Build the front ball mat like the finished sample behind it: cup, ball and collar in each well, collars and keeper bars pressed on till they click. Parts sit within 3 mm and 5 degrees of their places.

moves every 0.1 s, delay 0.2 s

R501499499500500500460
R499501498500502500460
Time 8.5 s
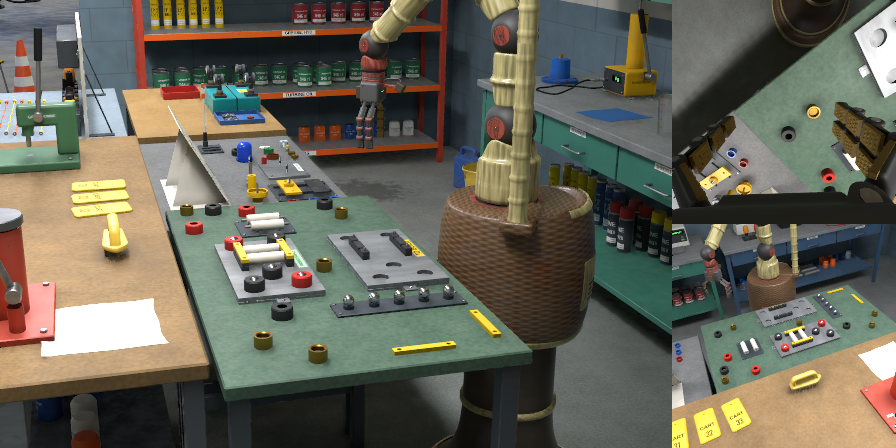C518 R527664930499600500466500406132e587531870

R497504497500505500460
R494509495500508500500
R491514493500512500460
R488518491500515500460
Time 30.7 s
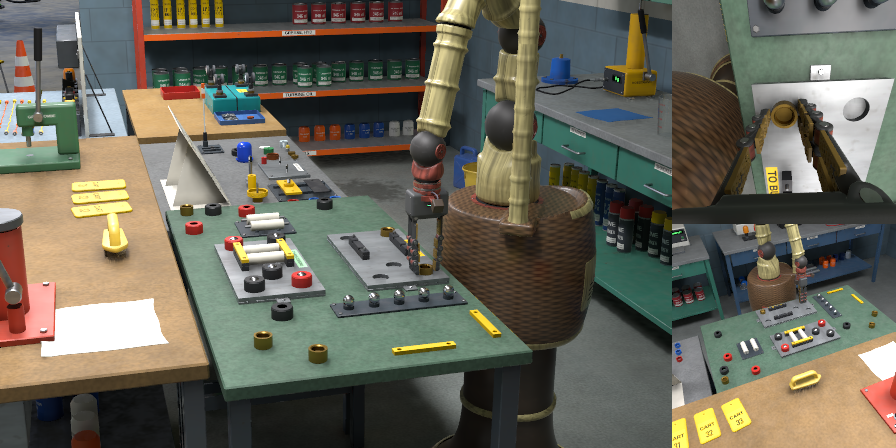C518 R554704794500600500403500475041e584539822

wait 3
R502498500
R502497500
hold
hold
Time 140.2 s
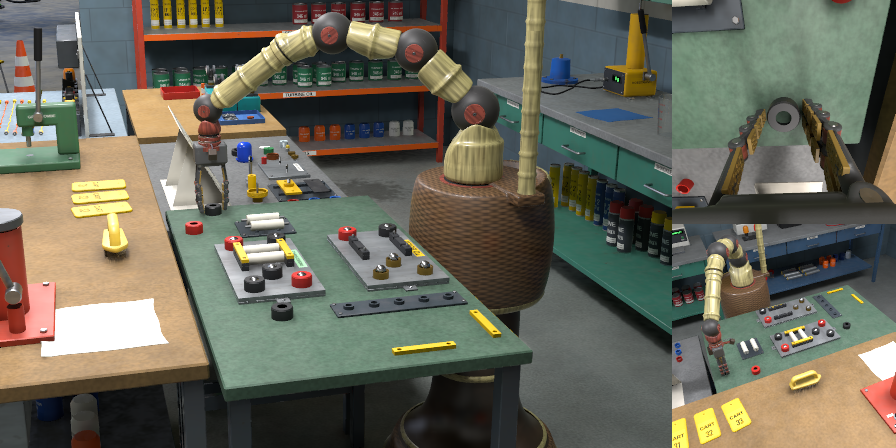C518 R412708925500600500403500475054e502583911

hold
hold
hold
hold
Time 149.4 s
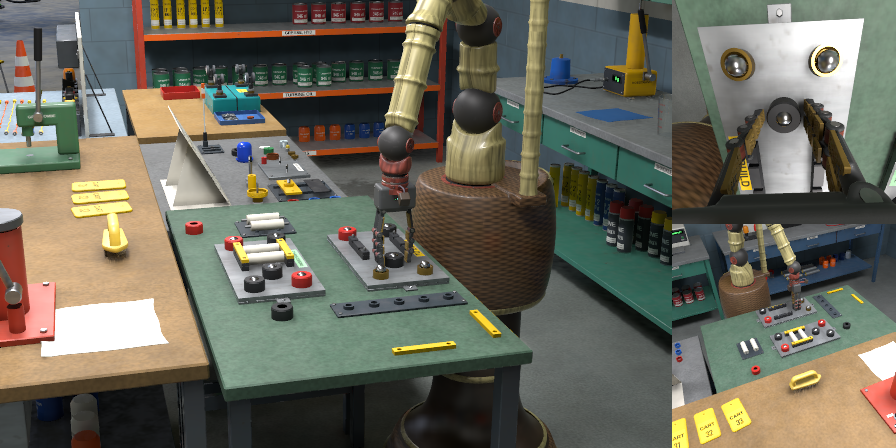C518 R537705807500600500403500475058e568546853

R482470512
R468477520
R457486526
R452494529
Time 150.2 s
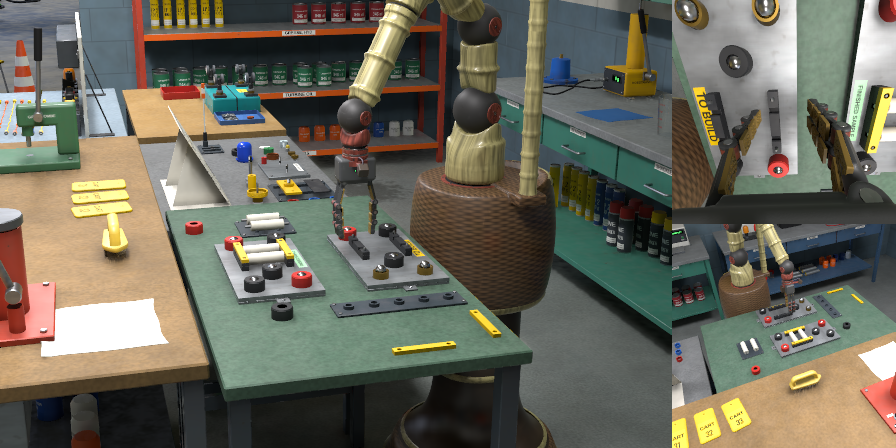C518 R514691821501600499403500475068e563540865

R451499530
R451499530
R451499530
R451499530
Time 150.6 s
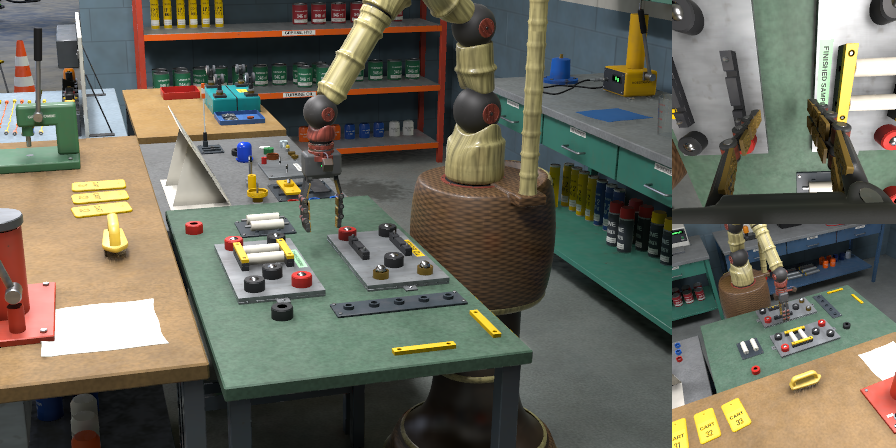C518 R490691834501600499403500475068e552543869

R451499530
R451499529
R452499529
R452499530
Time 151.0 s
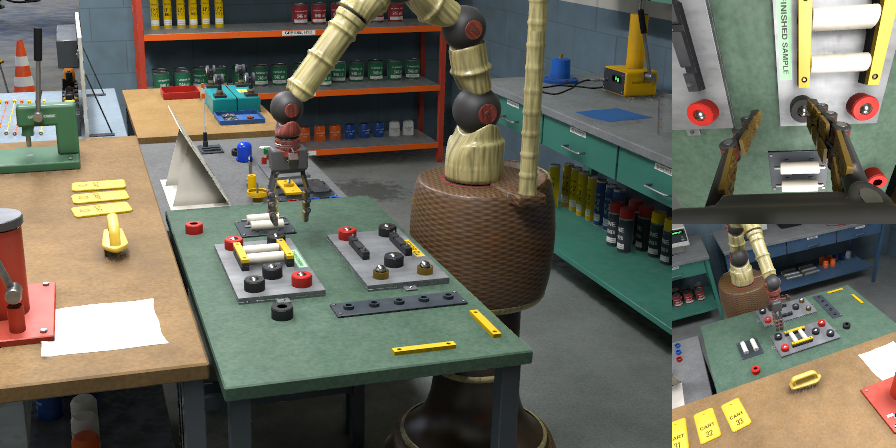C518 R469691846500600500403500475068e541547873

R451499530
R451499530
R451499529
R452499529
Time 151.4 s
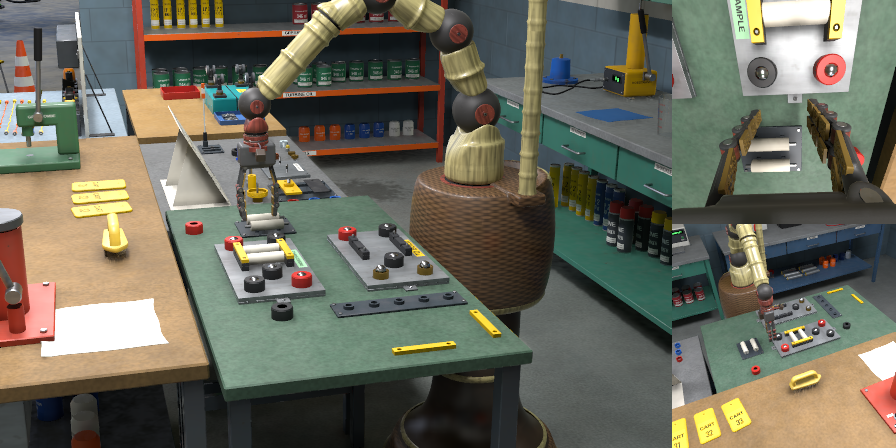C518 R448691858500600500403500475068e529554878

R452498529
R452498529
R452499528
R453501528
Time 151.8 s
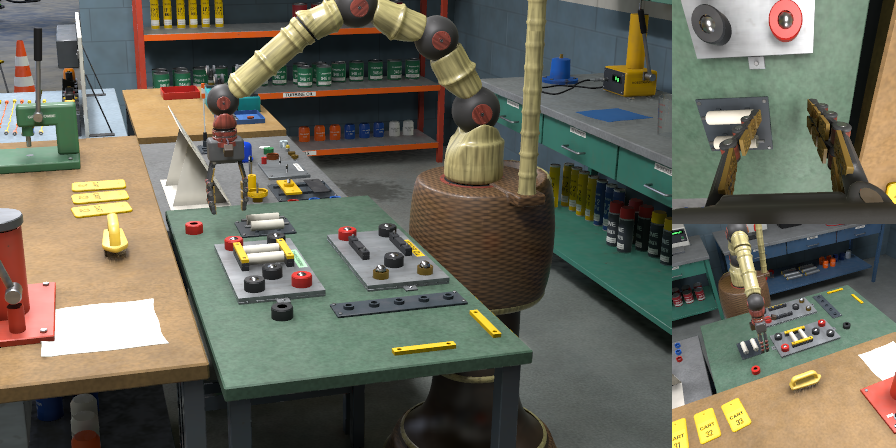C518 R430691869500600500403500475068e517563883

R455503527500500501500
R464508522
R476513514
R490513506
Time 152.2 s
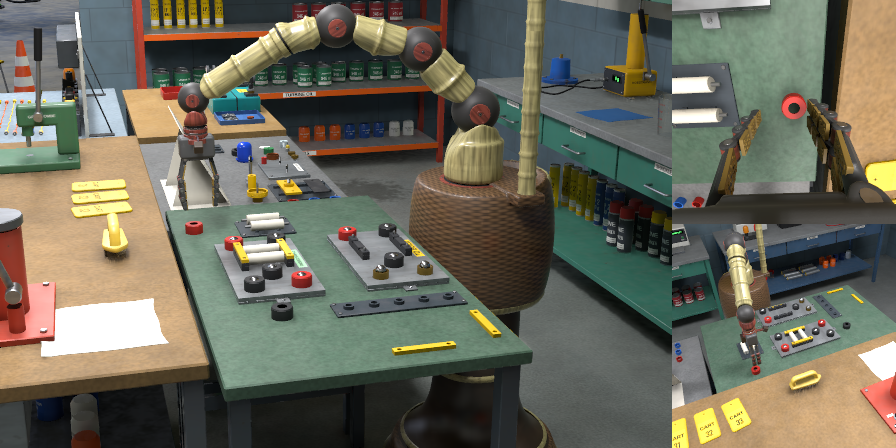C518 R407692882501600500403501475068e504576889

R499509501
hold
hold
hold
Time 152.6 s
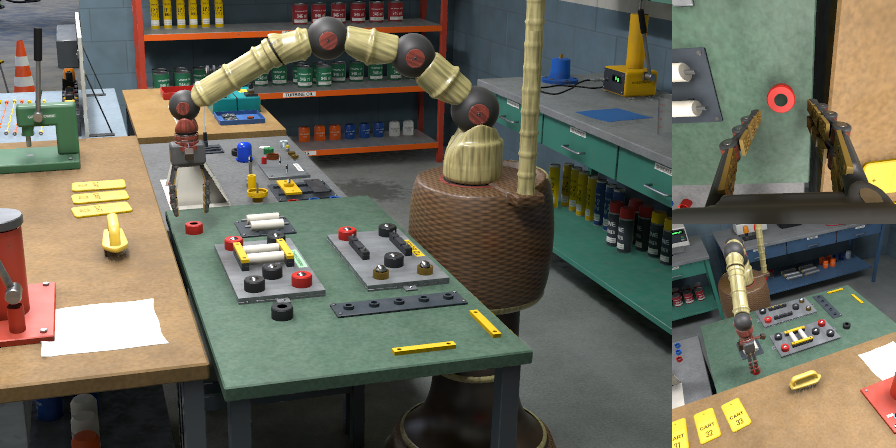C518 R402698885500600500403500475068e499584891

R501499499
hold
hold
R502498499
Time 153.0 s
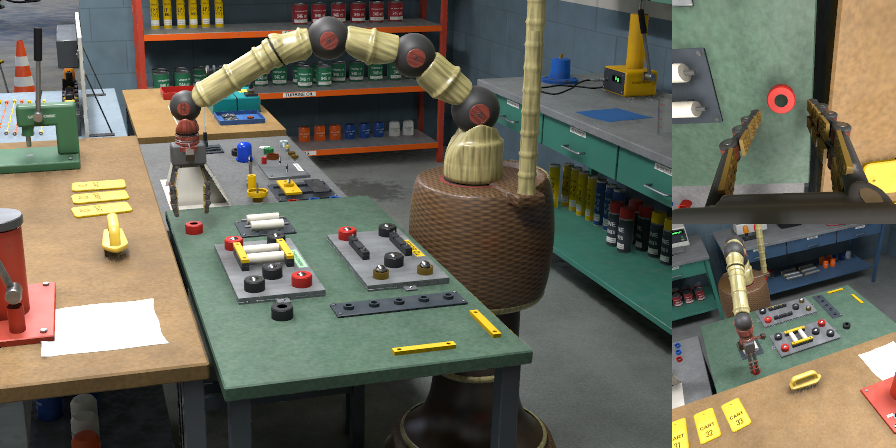C518 R402698885500600500403500475068e499584891

R503497498
hold
hold
hold
R504501495
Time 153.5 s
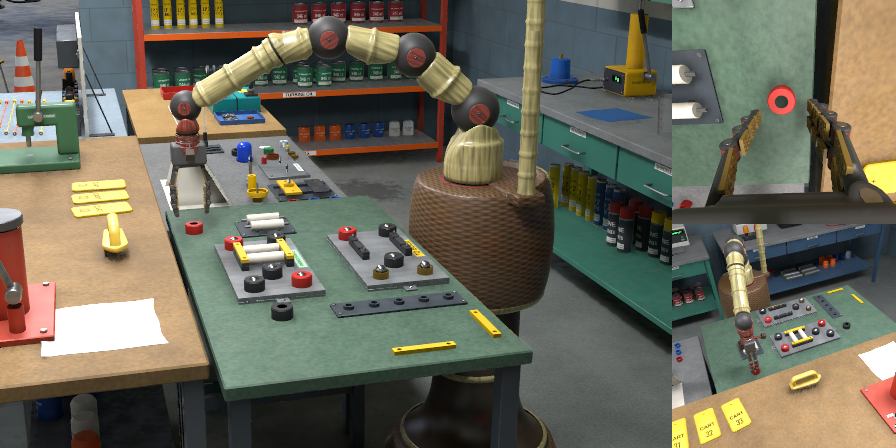C518 R403698884500600500403500475068e499583890

R507504491
R506511492
R503515496
R502518499
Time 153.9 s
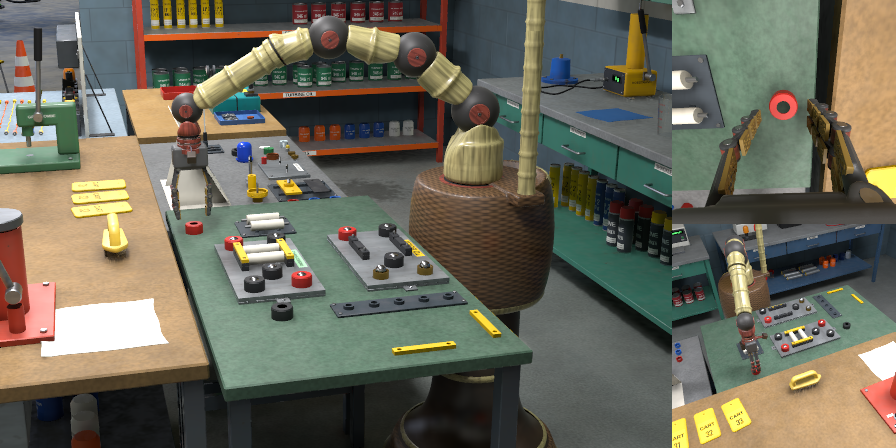C518 R404699882500600500403500475068e500583890

R501514500500500500486
R501509500
R501504500
R501500500
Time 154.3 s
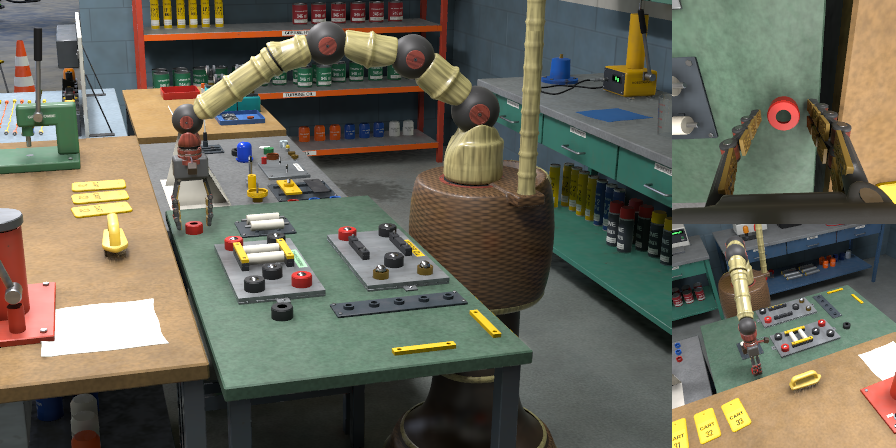C518 R404707882500600500403500475068e498587889

hold
R502498500500500500482
hold
hold
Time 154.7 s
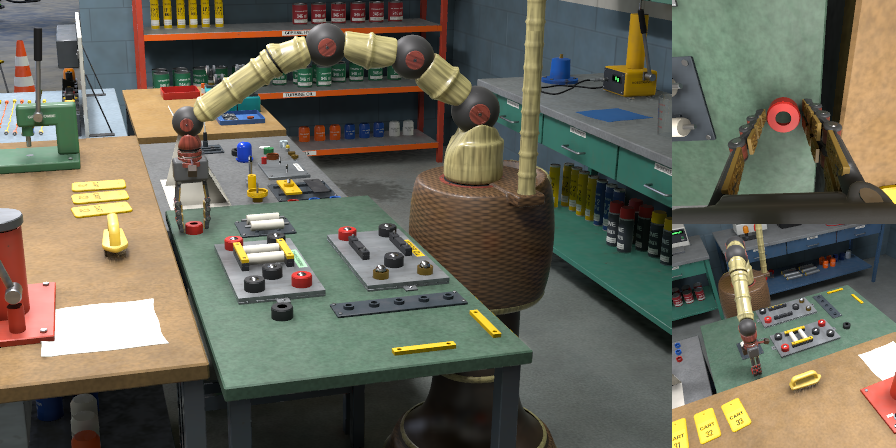C518 R404708882500600500403500475053e498588889

hold
hold
hold
hold
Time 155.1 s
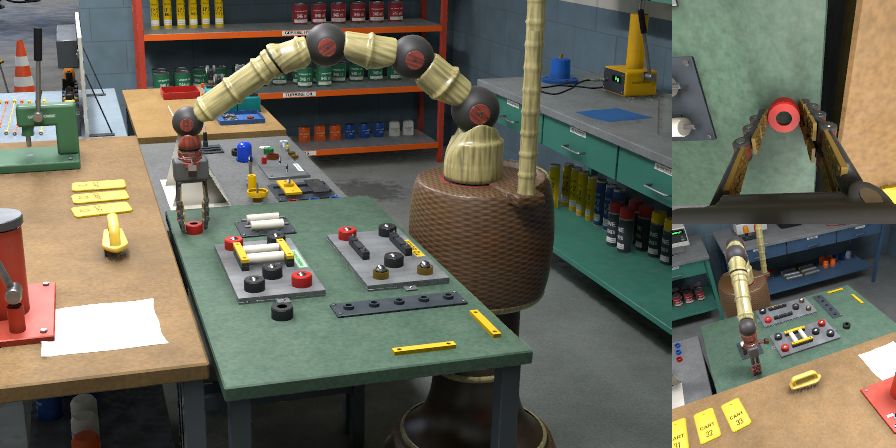C518 R404708882500600500403500475046e498588889

hold
R501490500
R502480499
R506467497
R514462493
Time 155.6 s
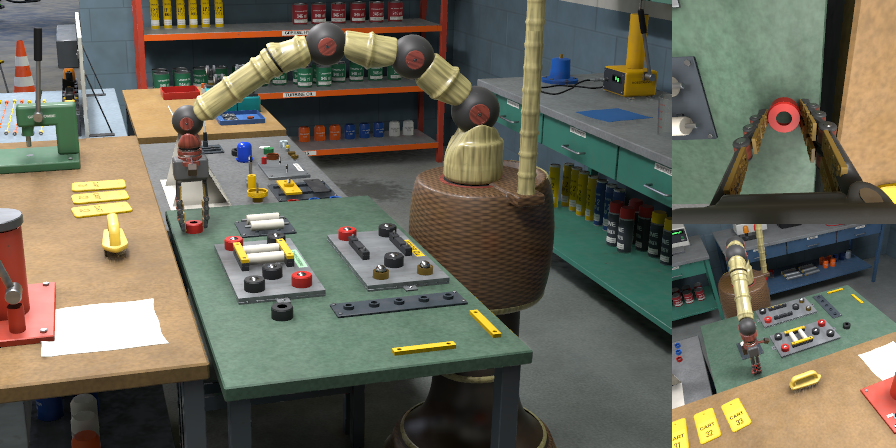C518 R404707882500600500403500475046e498587889

R527466485
R541477477
R548487472
R549493470
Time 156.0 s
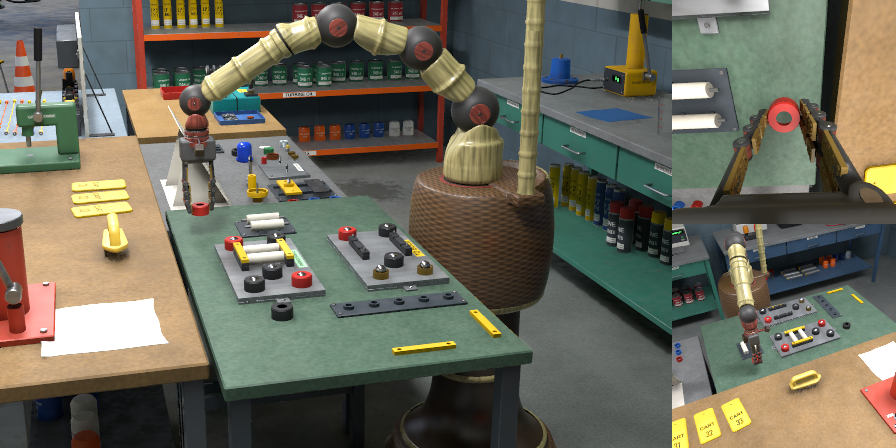C518 R410693879499600500403499475046e505576888

R550497471
R549499471
R549498472
R550499472
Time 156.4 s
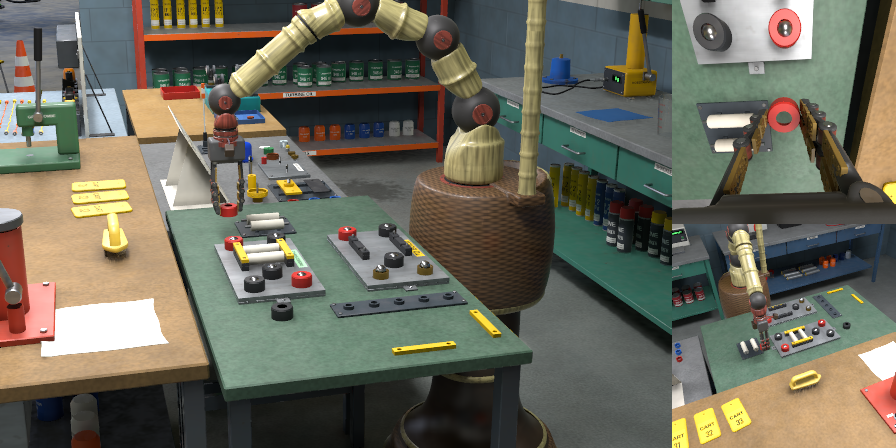C518 R433690865499600500403499475046e518562882

R550498472
R549499472
R549499472
R549499472
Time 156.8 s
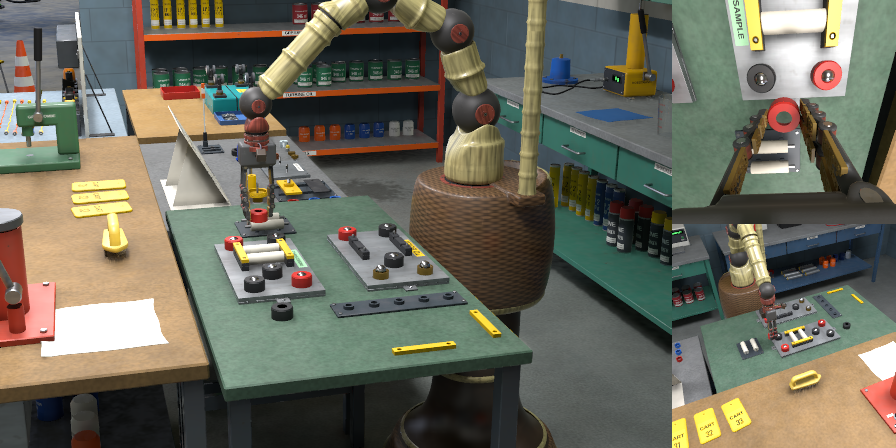C518 R451690854499600500403499475046e530553877

R549498473
R548498473
R548498473
R548498473
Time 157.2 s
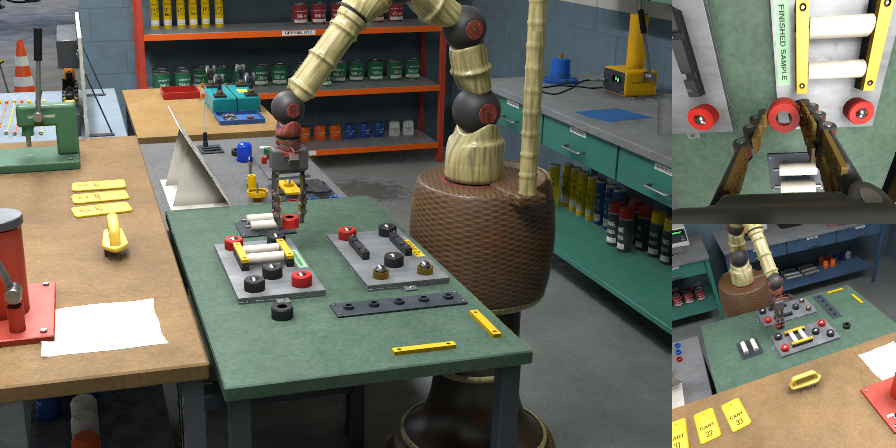C518 R472690842499600500403499475046e542547872

R549498472
R549499472
R548499472
R548498473
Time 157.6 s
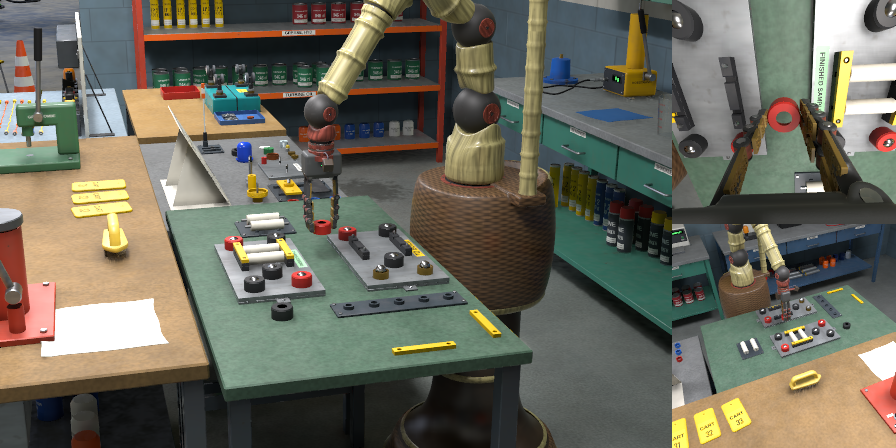C518 R495690828499600500403500475046e553543868

R549498473
R549499472
R549499472
R549499472
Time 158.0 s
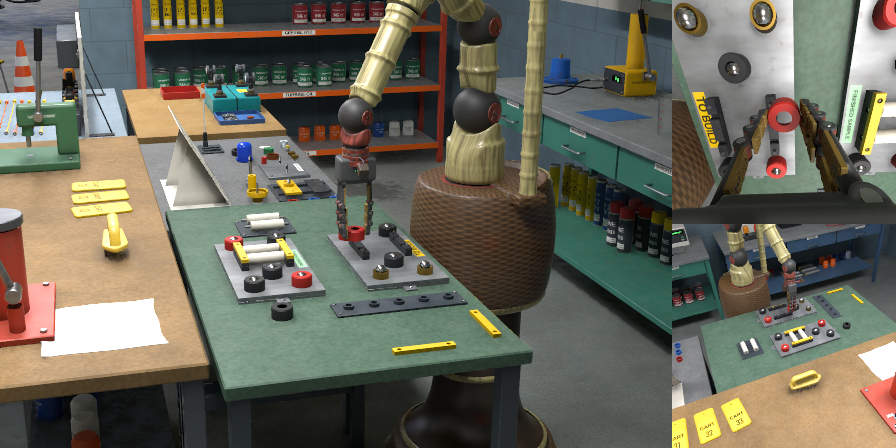C518 R513690818499600500403500475046e563541864

R548498472
R548498472
R548500472
R546503473
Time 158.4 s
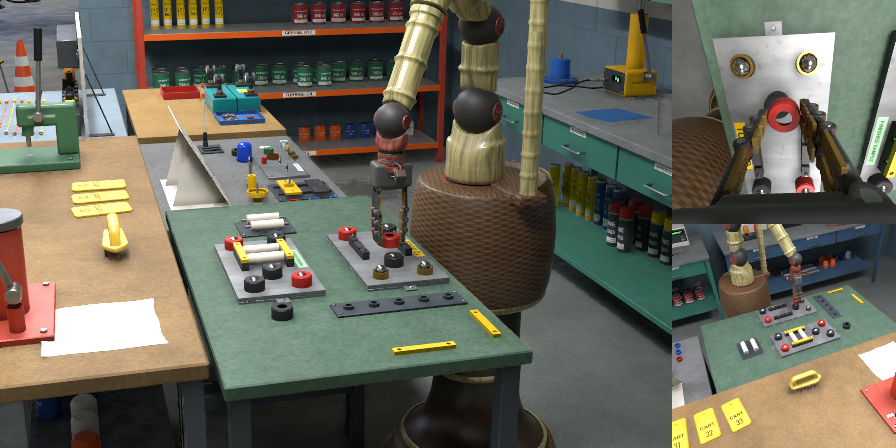C518 R534691806499600500403500475046e572540860

R535509479
R522514487
R510514494
R502510498499500500500
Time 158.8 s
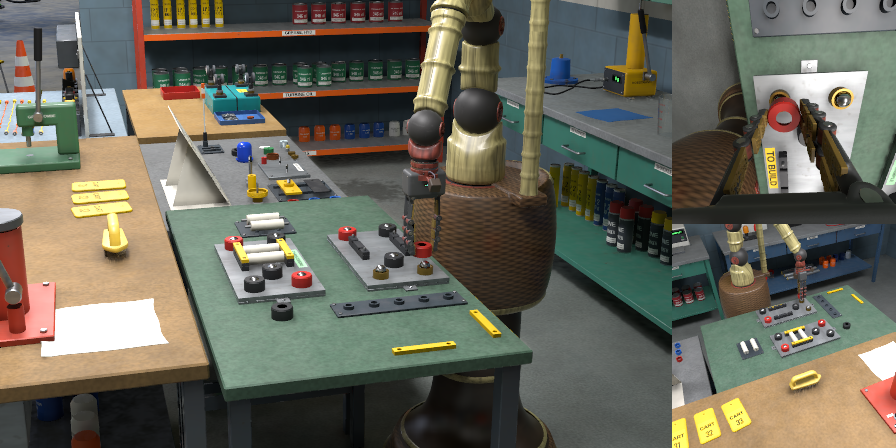C518 R554694794500600500403500475046e579541854

R500505500
hold
R501499501
hold
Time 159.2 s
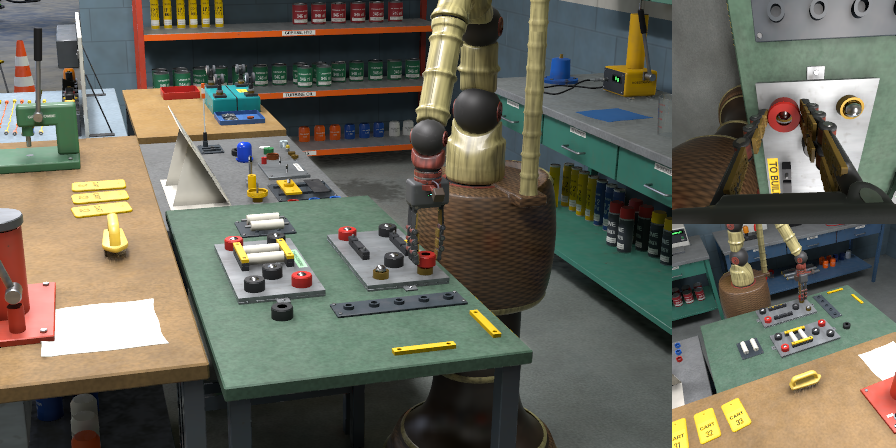C518 R555698793500600500403500475046e578543850

hold
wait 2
R500498503
hold
R500499502
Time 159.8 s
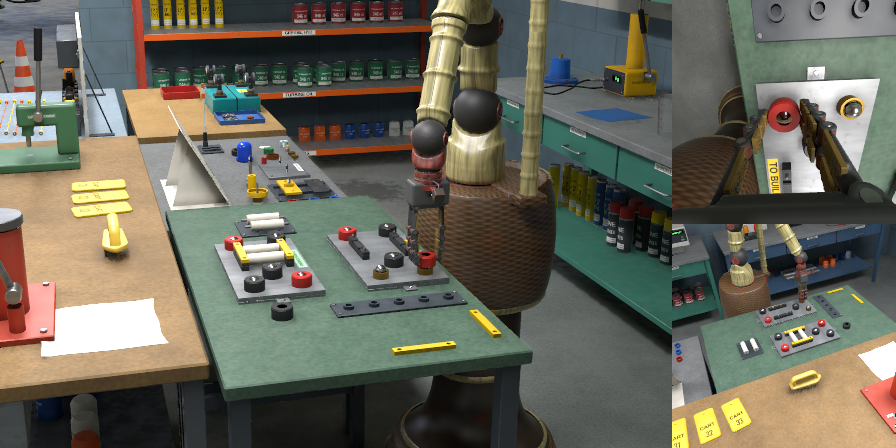C518 R555698793500600500403500475046e578543850

hold
hold
hold
R500500502
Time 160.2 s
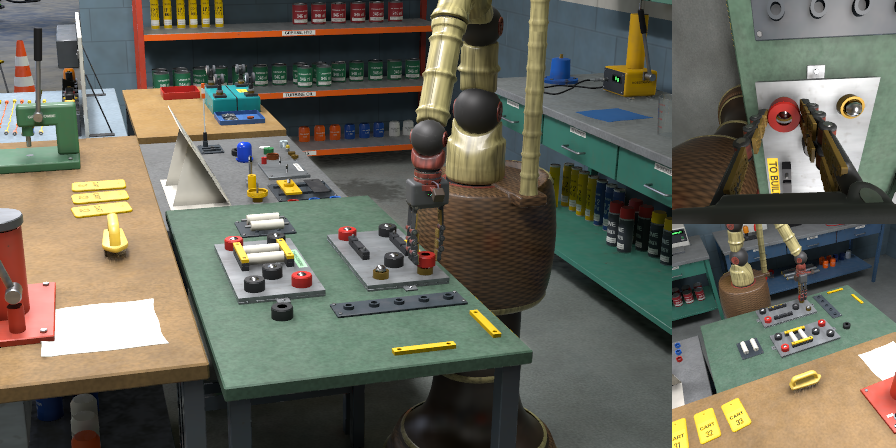C518 R555698793500600500403500475046e578543850

R500502502
R501503502
R501503501
R501503501
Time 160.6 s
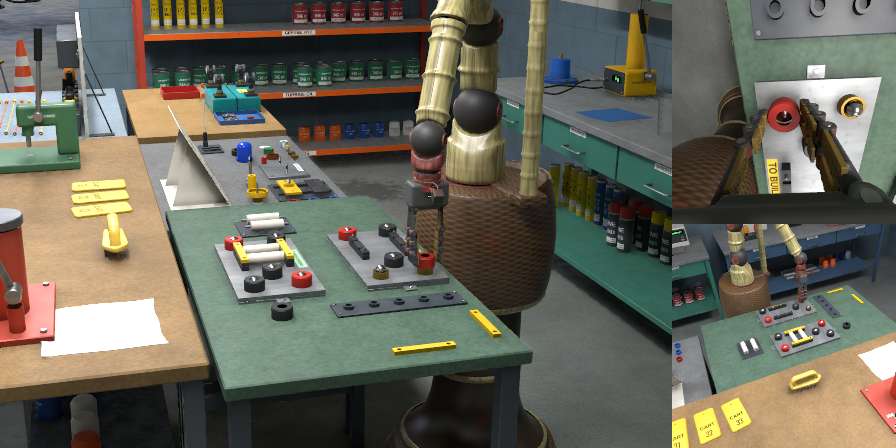C518 R555699794500600500403500475046e578544850

R501504501
R501504502
R500504502
R500503501
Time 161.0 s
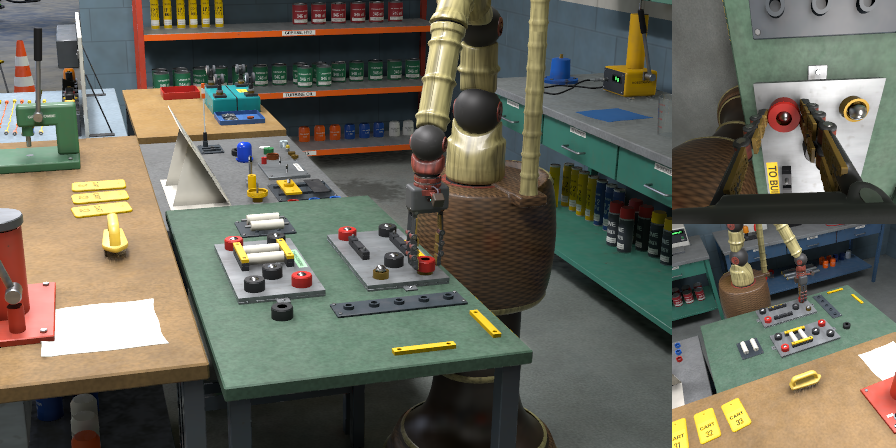C518 R555702794500600500403500475046e577545848

R501503501
R501503501
R501504502
R501506502
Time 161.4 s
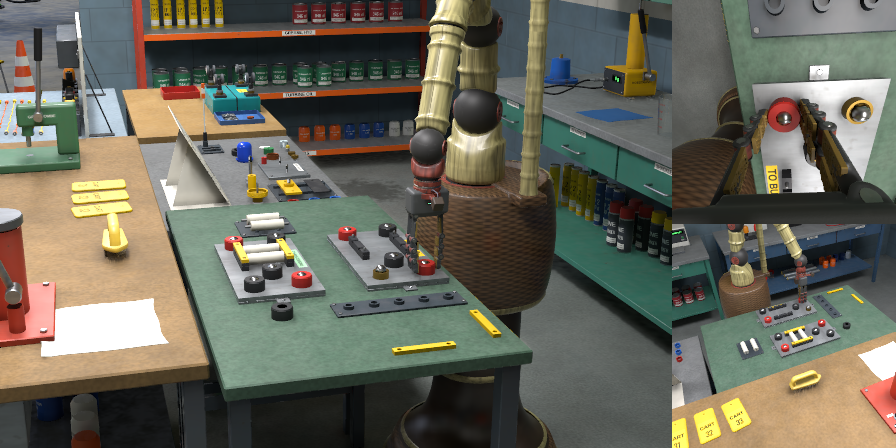C518 R555703794500600500403500475046e576546847

R501508502
hold
hold
R501509502
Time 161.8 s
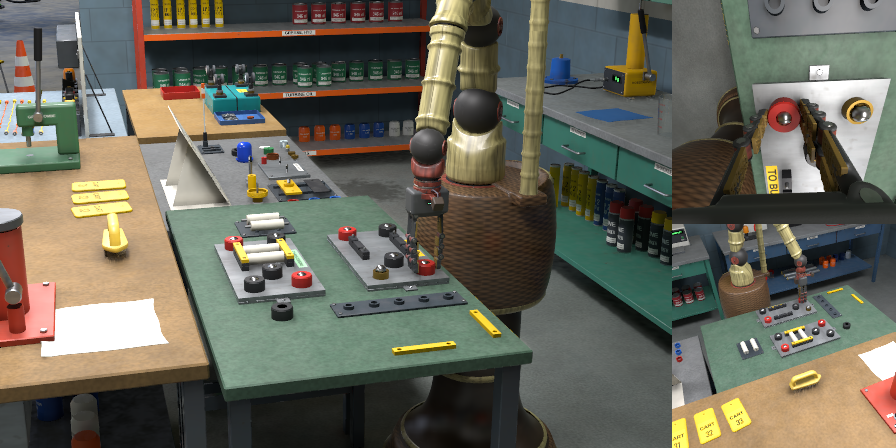C518 R555703794500600499403500475046e576546847

R501510502
R501511502
hold
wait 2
R501510502
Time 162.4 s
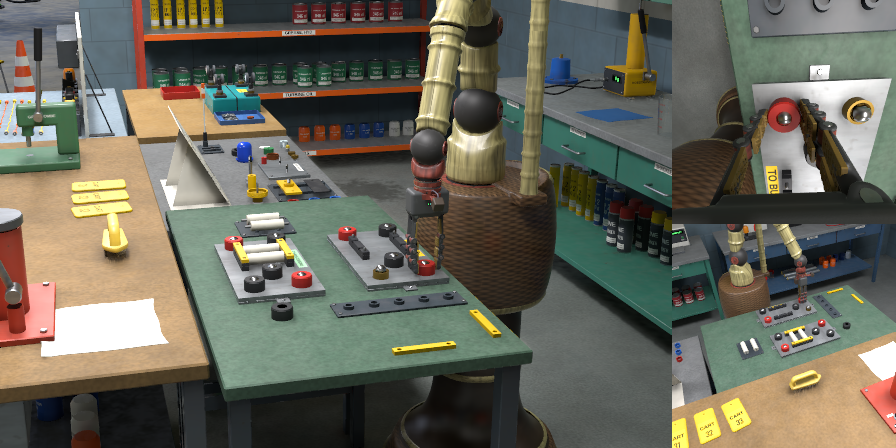C518 R555704794500600500403500475046e576547846

hold
hold
R501505502
R500500502500500500512
R500499502
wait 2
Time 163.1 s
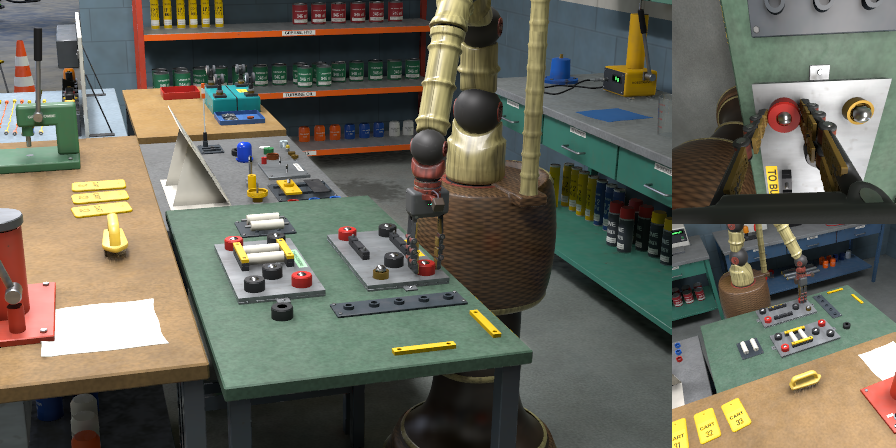C518 R555704794500600500403500475046e576546846

hold
hold
hold
hold
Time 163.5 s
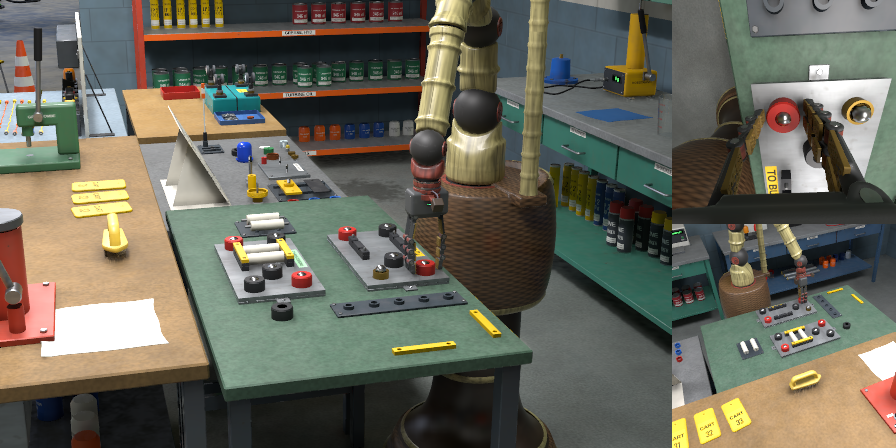C518 R555704794500600500403500475058e576546847

hold
R501490501
R500481500500500500510
R493473496
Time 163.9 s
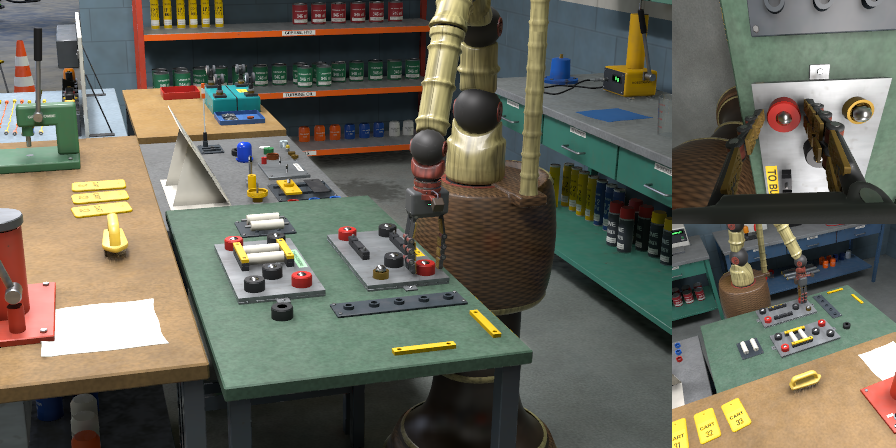C518 R555704794500600500403500475058e576546847

R484472490
R471477480
R462487474
R457494471
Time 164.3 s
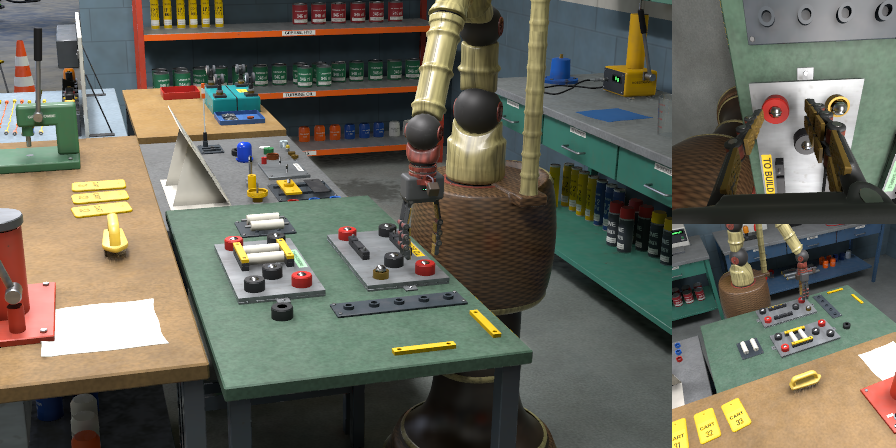C518 R550693791500600500403500475063e577542851

R457497471
R458497471
R458497472
R457498472
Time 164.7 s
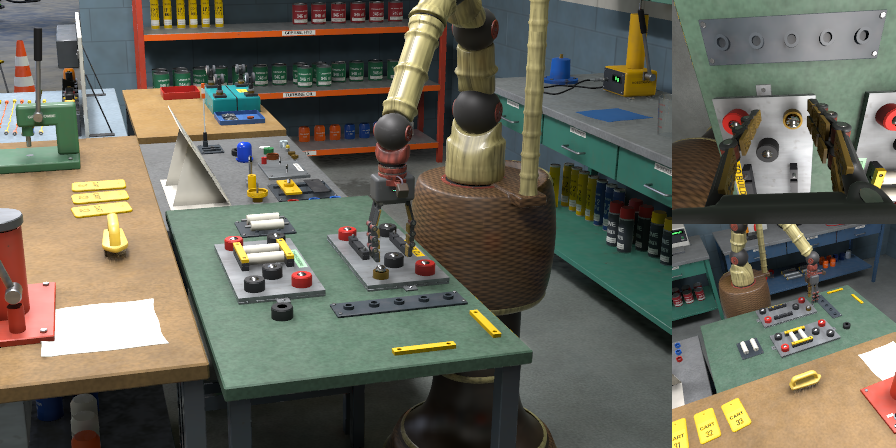C518 R532691778501600500403501475068e569546844

R457498471
R457498471
R457498471
R457498471
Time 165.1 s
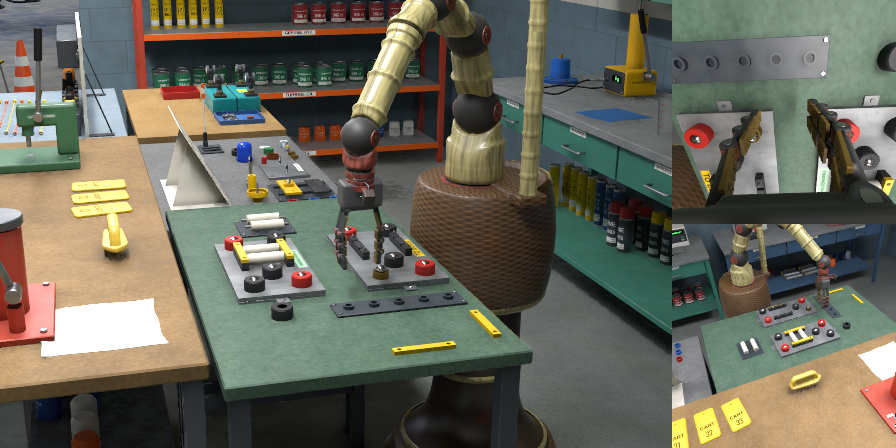C518 R514691765501600501403501475068e558554836

R457498471
R458498471
R458499472
R457500472
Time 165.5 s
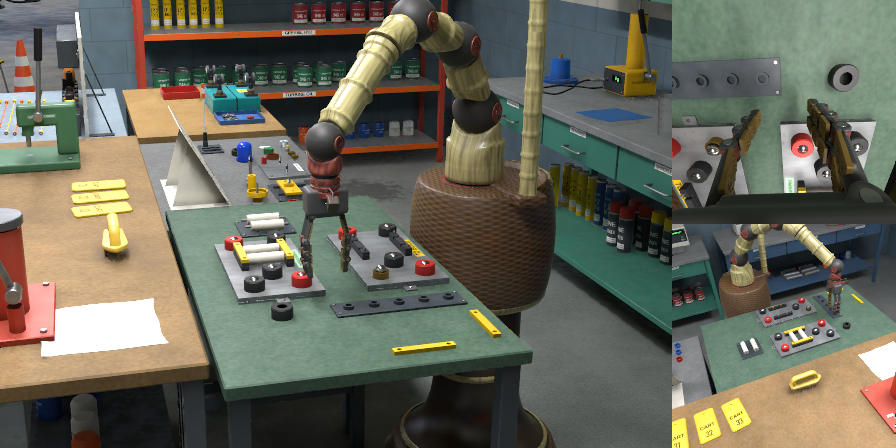C518 R495691752501600501403501475068e548565827

R459502473
R469508479
R480513487
R492512495
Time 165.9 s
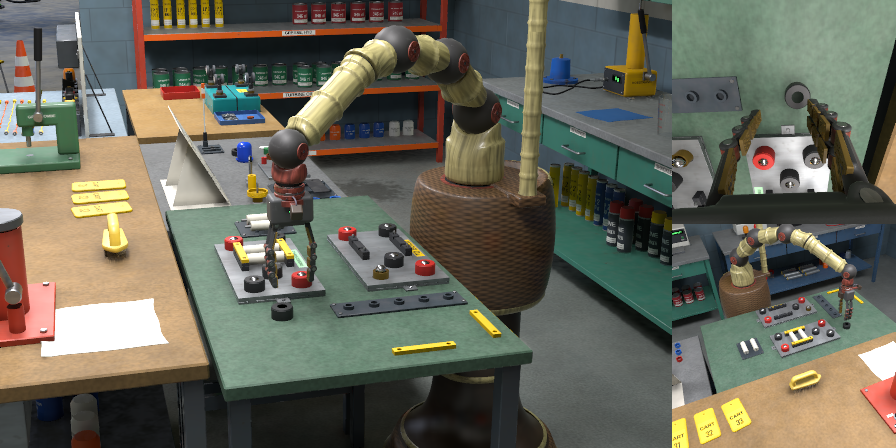C518 R479692741501600501403501475068e537581819

R499507499
R502502501
hold
hold
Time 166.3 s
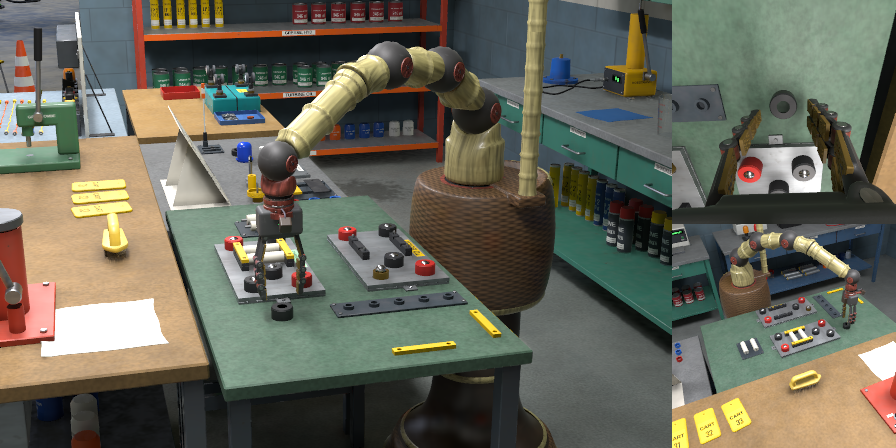C518 R473697737500600500403500475068e534590816

hold
R501504501
R501510501
R502518501
R501520501500500500486
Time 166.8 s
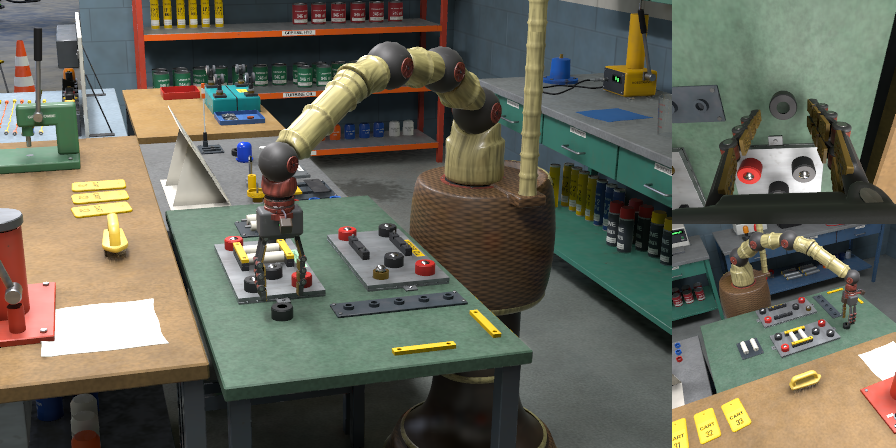C518 R473698737500600500403500475068e534590815

R501517501
R500508501
R501501502
hold
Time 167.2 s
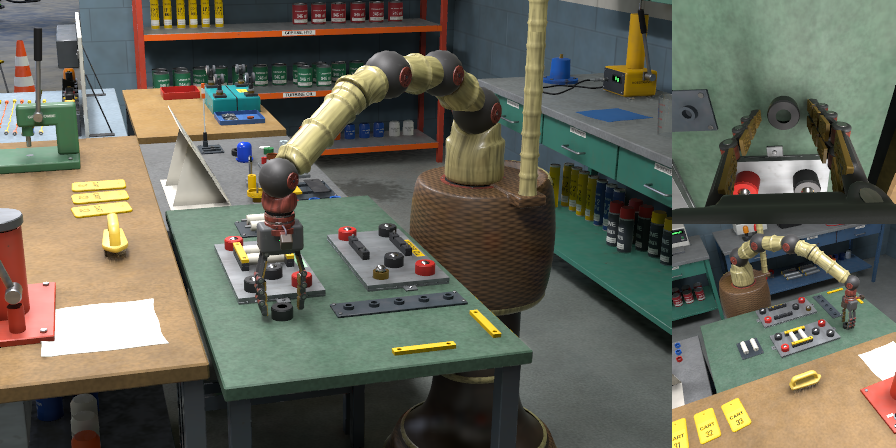C518 R473706737500600501403500475068e533595814

hold
R501499501500500500482
R501499501
hold
